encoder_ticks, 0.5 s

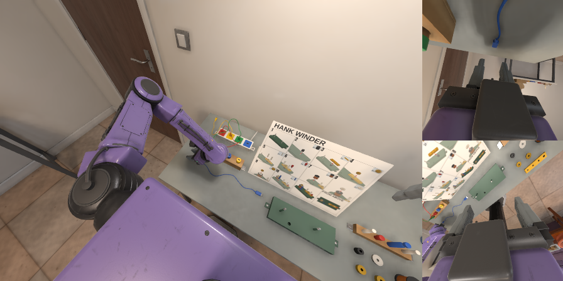R joints 152 78 54 121 64 133 -158, 381 -330 384, 0 0 -100, -48 -88 0, 94. L joints 96 39 43 117 -71 -118 37, 362 317 62, -4 72 -69, -100 -5 0, 36. Torso joints 790. Base. Camera 111 38 714, 48 30 -82, 53 -85 0
3778,2932,2662,3421,2773,3567,248,94,3143,2486,2537,3378,1240,703,2464,36,790,0,0,2048

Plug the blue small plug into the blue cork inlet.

3781,2930,2663,3420,2774,3570,245,94,3066,2471,2546,3315,1165,763,2432,36,788,0,0,2048
